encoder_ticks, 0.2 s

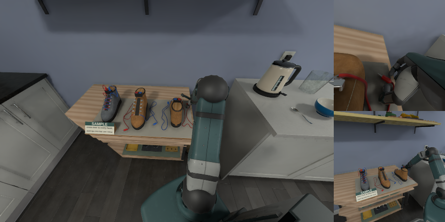R joints 35 33 103 2 33, 597 -335 8, 32 17 -93, 50 -87 1, 15, tips 16 24 106, 19 64 108, 6 43 74. Torso joints 478. Base. Head -25 44. Camera 14 137 635, 66 -31 -69, -43 -90 0
2444,2426,3218,2068,2419,15,16,24,106,19,64,108,6,43,74,478,0,0,2048,1759,2543

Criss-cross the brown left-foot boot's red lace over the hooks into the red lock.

2441,2429,3241,2007,2477,16,16,23,106,18,64,108,6,44,74,478,0,0,2048,1760,2543
